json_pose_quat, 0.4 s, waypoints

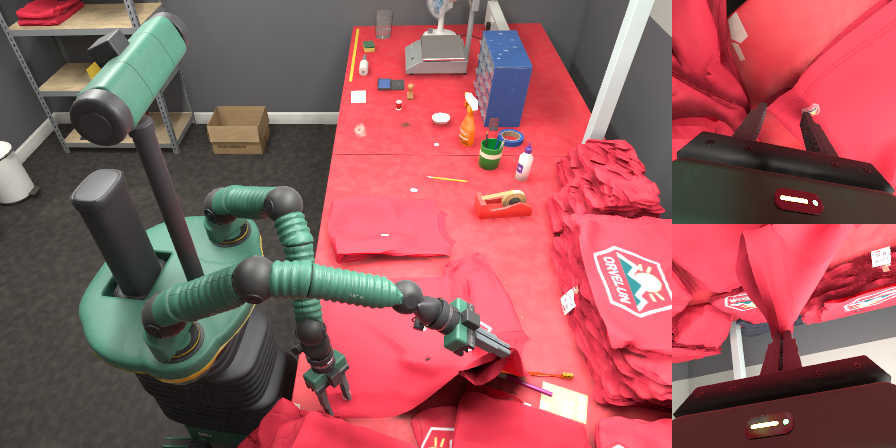R 837 -161 317, 84 -1 -55, 1 100 0, 3. L 460 -196 34, 24 -19 -95, 60 80 -1, 55. Base. Camera 633 -819 1275, -16 72 -68, 98 18 -5
{"right": {"position": [0.837, -0.161, 0.317], "rotation": [0.476, 0.005, 0.880, -0.003], "gripper": 0.003}, "left": {"position": [0.460, -0.196, 0.034], "rotation": [0.145, 0.310, 0.938, -0.051], "gripper": 0.055}, "base": [0.000, 0.000, 0.000]}

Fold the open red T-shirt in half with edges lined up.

{"right": {"rotation": [0.477, -0.002, 0.879, 0.001]}, "left": {"position": [0.464, -0.198, 0.017], "rotation": [0.148, 0.310, 0.938, -0.052]}}
